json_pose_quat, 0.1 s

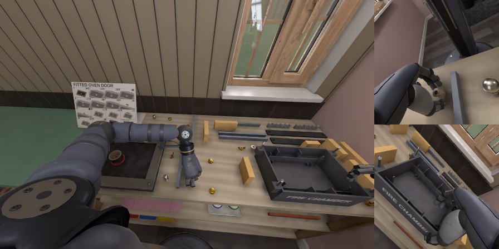R 508 -401 185, 0 0 -100, 82 57 0, 63, tips 15 8 124, 23 86 126, 6 86 125, -10 40 66, -21 39 60. L 362 149 21, 0 0 -100, 73 68 0, 26, tips 15 -26 125, 24 -68 125, 6 -67 125, -10 -40 66, -21 -39 59. Base. Head 26 42. Camera 125 37 598, 67 33 -67, 44 -90 0
{"right": {"position": [0.508, -0.401, 0.185], "rotation": [0.001, -0.461, -0.887, 0.002], "gripper": 0.063, "thumb": [0.015, 0.008, 0.124], "index": [0.023, 0.086, 0.126], "middle": [0.006, 0.086, 0.125], "ring": [-0.010, 0.040, 0.066], "little": [-0.021, 0.039, 0.060]}, "left": {"position": [0.362, 0.149, 0.021], "rotation": [0.000, 0.400, 0.917, 0.002], "gripper": 0.026, "thumb": [0.015, -0.026, 0.125], "index": [0.024, -0.068, 0.125], "middle": [0.006, -0.067, 0.125], "ring": [-0.010, -0.040, 0.066], "little": [-0.021, -0.039, 0.059]}, "base": [0.000, 0.000, 0.000], "head": [0.456, 0.735]}

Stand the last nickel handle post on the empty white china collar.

{"right": {"thumb": [0.015, 0.007, 0.124]}, "left": {"gripper": 0.018, "thumb": [0.015, -0.031, 0.125], "index": [0.024, -0.063, 0.125], "middle": [0.006, -0.062, 0.125], "little": [-0.022, -0.039, 0.060]}}
